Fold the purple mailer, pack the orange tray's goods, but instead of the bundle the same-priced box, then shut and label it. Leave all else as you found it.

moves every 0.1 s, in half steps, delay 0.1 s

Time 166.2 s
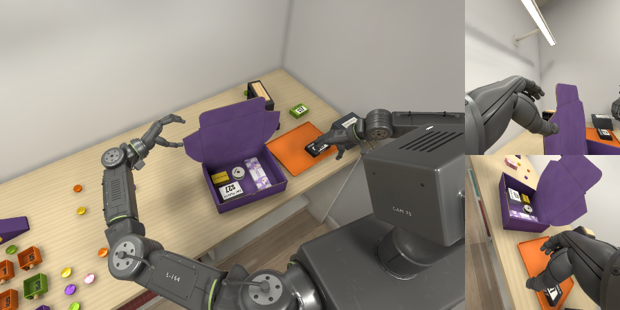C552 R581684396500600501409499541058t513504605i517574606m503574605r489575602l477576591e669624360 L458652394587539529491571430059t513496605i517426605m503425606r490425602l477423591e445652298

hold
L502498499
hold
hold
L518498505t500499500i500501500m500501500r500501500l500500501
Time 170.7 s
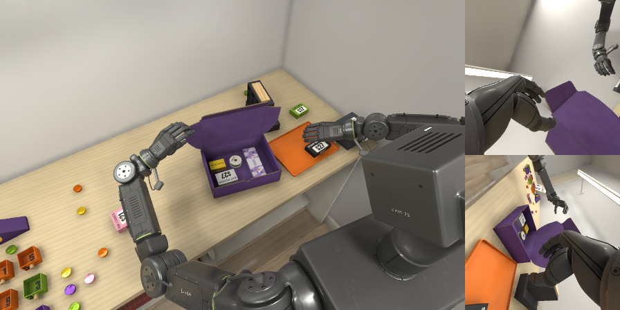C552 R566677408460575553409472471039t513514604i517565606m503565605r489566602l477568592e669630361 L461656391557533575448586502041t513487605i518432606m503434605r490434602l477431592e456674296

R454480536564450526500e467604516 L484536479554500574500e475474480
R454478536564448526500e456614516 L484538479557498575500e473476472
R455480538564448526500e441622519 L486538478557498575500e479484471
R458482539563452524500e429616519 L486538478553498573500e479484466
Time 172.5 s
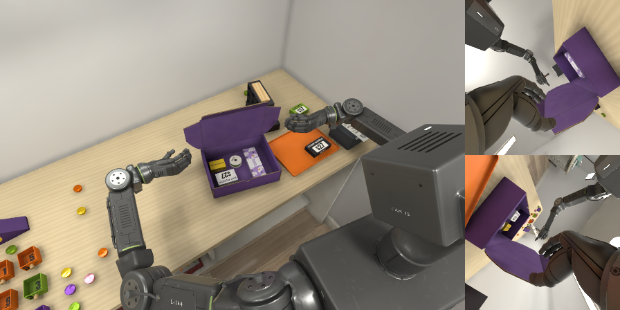C552 R549669422413514548452500412039t513513604i517565606m503565605r489566602l477568592e647667367 L455669386532514594405500532040t513487605i517434606m503434605r490434602l477432592e449669286

Rt500502500i500498500m500498500r500498500l500499500e455560481 Lt500502500i500498500m500498501r500498500l500498500
R497502492493506500500t500505500i500494500m500495500r500495500l500496500 L501496497497500495500t500508500i500493500m500493501r500493500l500493500
R491504487484512501500t500505500m500495500r500495500 L502492496491500489500t500510500i500491500m500491501r500491500l501493500
R484506475471524502500t500505500m500496500r500495500l500496500 L503486498482500479500m500493500
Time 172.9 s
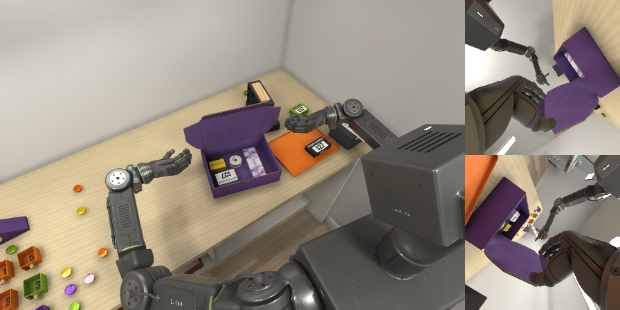C552 R549669422413515548452499412035t513515604i517563606m504563605r489564602l477566592e641676365 L455669385532514594405500532045t513489605i517432606m503432606r490431602l477429592e449669286

R477508465459532502500t501508499i500495499m500498499l500497500 L505480497472500468500l500497499
R472512456447542503500t500499500i500499500m500499500r500499500l500500499 L505476497465500456500
R466512450440546503500t500499500m500499500r500499500l500499500 L507472496462500451500
R466512450441546504500l500499500 L505474497461500449500
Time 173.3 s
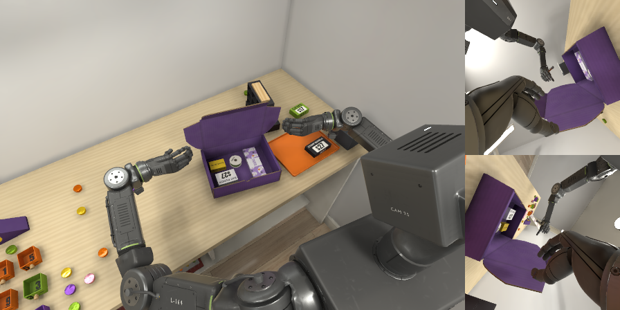C552 R546671418421525557439483423024t513522604i517557605m504559605r489560602l477562592e644678361 L455667385534521592407518531059t513497605i517425606m503425606r490425602l477423591e449668287

R467510452444544505500e535464506 L505476497463500453500
R470508453447542506500e523462514 L503476498465500456500
R469506451447540506500 L505476497465500456500
R467504452447540506500 L505476497465500456500
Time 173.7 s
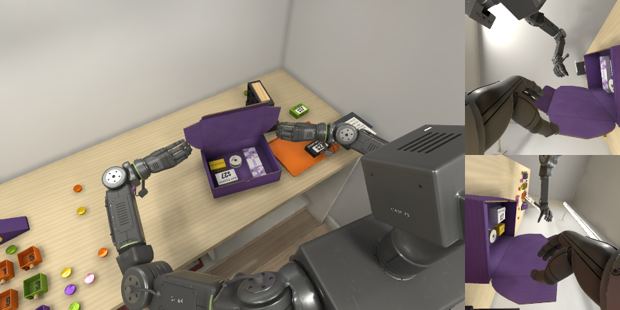C552 R541674411437544564422462450027t513519604i517558606m504559605r489559602l477561592e650673361 L456664385541530586416548524060t513497605i517425606m503425606r490425602l477422591e449668288

R464508452442544506500 L505476497461498454500e496494498
R465508456438550504500 L503474498459498450500e495494496
R467510459434554504500 L503474498458500449500e496494493
R469512458434556504500 L505472497458500446500e501504494
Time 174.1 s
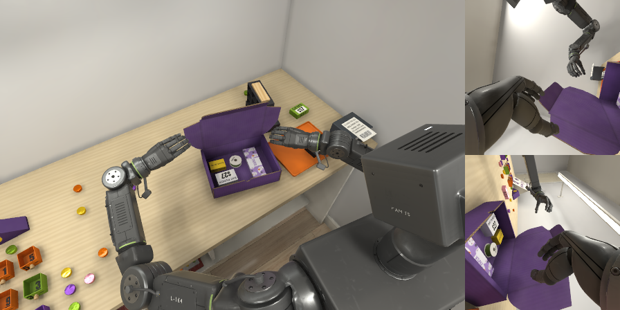C552 R535676403449561560416449481027t513519604i517558606m504559605r489559602l477561592e641685355 L457660385549536579431571510060t513497605i517425606m503425606r490425602l477422591e448668288

R468514457431556504500 L505474497458500446500e508516495
R467514455433556502500 L506474498457500447500e517526496
R465514453433554502500e382528475 L505474497458500449500e518530498
R464514454433552502500e410502508 L506476498461500449500e521532499
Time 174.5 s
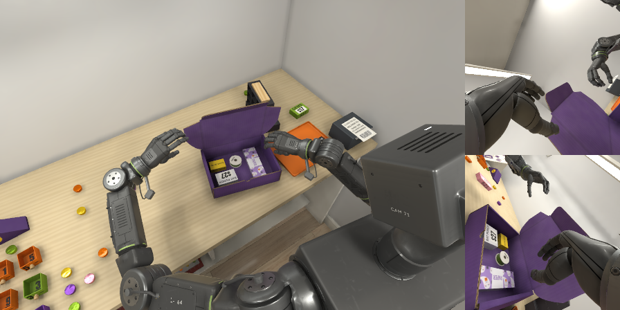C552 R530679397464580547418449525027t513519604i517558606m504559605r489559602l477561592e621698346 L457656384560538571454588491060t513497605i517425606m503425606r490425602l477422591e449669287

R461508454438546504500e470454579 L505480497469498458500e518528498
R463506457444540502500e533374667 L506484498476500470500e513520499
R473510465449538502500e559304709 L504488500485500481500e509512499
R484520472445544499500e544264700 L504494500491500489500e506508501
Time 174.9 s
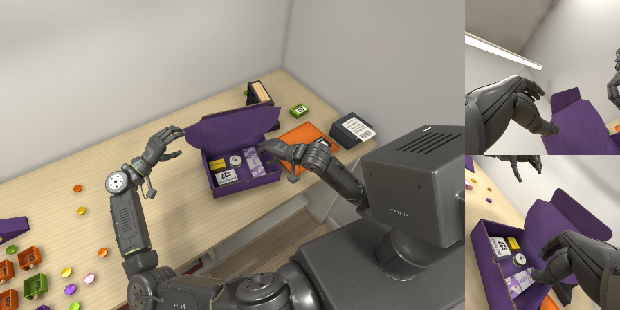C552 R523681388471592525430462560027t513519604i517558606m504559605r489559602l477561592e613694354 L458653384569535564476594474060t513497605i517425606m503425606r490425602l477422591e452673286

R490526478438550499500e507274649
R490528480436552500500e476324593 L502498496
R485528481439548501500e465378553
R485546491455534500500e469428527
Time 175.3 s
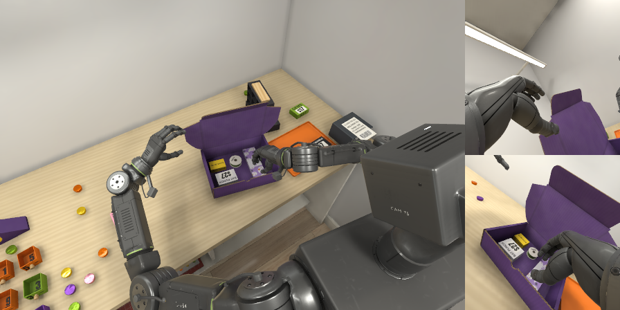C552 R519684383474596503447483583027t513519604i517558606m504559605r489559602l477561592e616661381 L458652384570535562481593470060t513497605i517425606m503425606r490425602l477422591e452674286

R485564502e478458514 L503498498500500500500
R490576511487508499500e485478507
R496576509e491498501
R500568504e495512496
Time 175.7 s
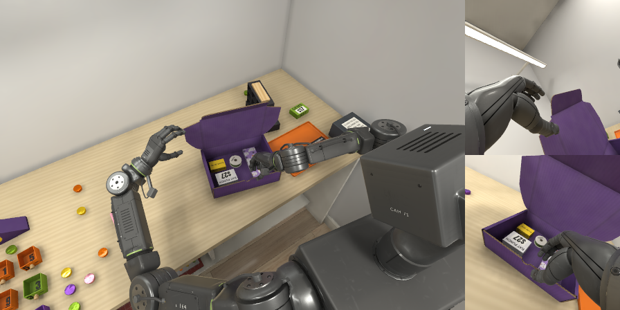C552 R517693382473596489460500592027t513519604i517558606m504559605r489559602l477561592e612651384 L458652384570534562481593470060t513497605i517425606m503425606r490425602l477422591e452674286

R502558499t500502500i500497500m500498500r500498500l500498500e498522494
R502540499t500505500i500494500m500495500r500495500l500495500
Ri500494500r500495500
Rt500504500i500494500m500495500r500495500l500495500
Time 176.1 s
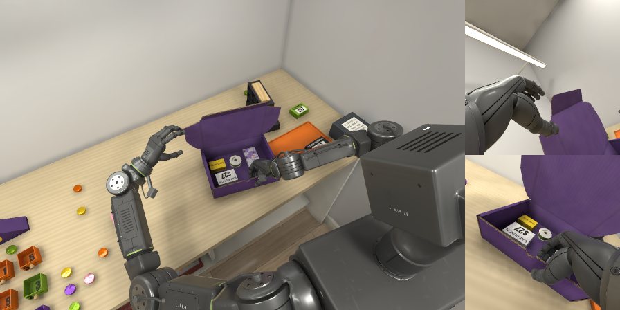C552 R516703382474596488461501592022t513521604i517556606m504557605r489557602l477559592e611654383 L458652383570534562481593470060t513497605i517425606m503425606r490425602l477422591e452674286

Rt500504500i500494500m500495500r500495500l500495500
Ri500494499m500495500r500495500l500495500
Rt500504500i500493499m500495500r500495500l500495500
Rt500504500i500494500m500495500r500495500l500495500
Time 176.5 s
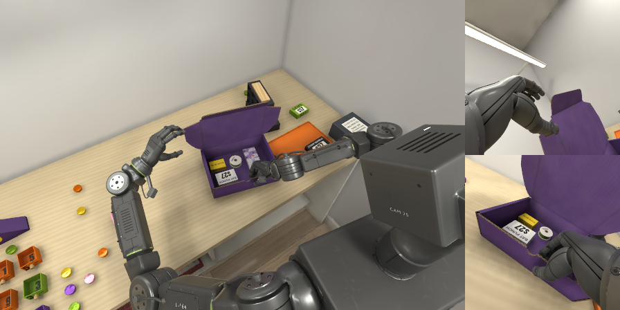C552 R516704382474596488461501592010t513526604i517548606m504550605r489550602l477553592e611654383 L458652384570534562481593470060t513497605i517425606m503425606r490425602l477422591e452674286

Rt500504500m500495500r500495500l500495500
Rt499504500i500501499m500495500r500495500l500495500
Rt499504500i500501499m500496500l500496500
Rt500505498i500495498m500499499r500496500l500495500
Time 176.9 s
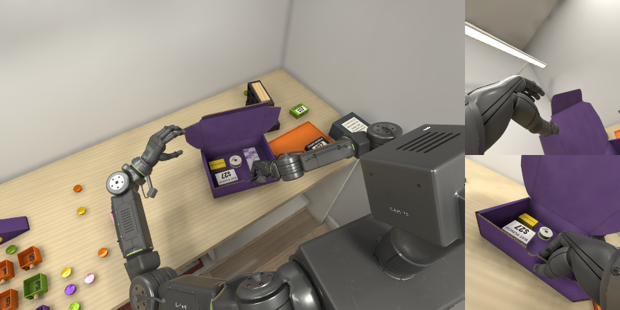C552 R516704383474596488461501592002t513530604i518545606m504544605r489544602l477547592e611654383 L458652384570534562481593470060t513497605i517425606m503425606r490425602l477422591e452674286

Rt503522490i499484494m500495496r500495500l500495500
Rt505535478i498476489m501490493l500496500
Rt507539473i498474486m501488493r502492496
Rr502491495
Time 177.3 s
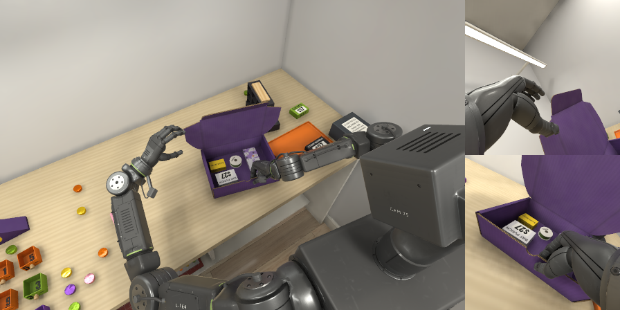C552 R516704382474596488461501592000t513533604i516543605m504543604r489541603l477541592e611654383 L458652384570534562481593470060t513497605i517425606m503425606r490425602l477422591e452674286

hold
R506498494t506538473m500490494r502493496
R510498489500498500500r503492496
R514498481500494500500
